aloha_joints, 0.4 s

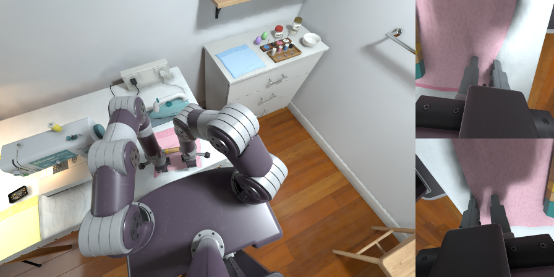R joints -32 45 70 61 -3 4 -47, 313 -34 15, 0 0 -100, 99 -15 0, 20. L joints -14 75 12 107 -1 -13 -83, 336 117 15, 0 0 -100, -99 15 0, 21. Torso joints 818. Base. Camera 2 -20 924, 43 -15 -89, -32 -95 0
[-0.253, 1.301, 0.203, 1.872, -0.017, -0.233, -1.452, 0.22, -0.552, 0.784, 1.219, 1.066, -0.049, 0.071, -0.821, 0.21, 0.818, 0.000, 0.000, 0.000]

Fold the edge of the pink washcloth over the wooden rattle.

[-0.254, 1.299, 0.215, 1.886, -0.014, -0.247, -1.454, 0.09, -0.572, 0.767, 1.252, 1.060, -0.087, 0.061, -0.763, 0.08, 0.818, 0.000, 0.000, 0.000]
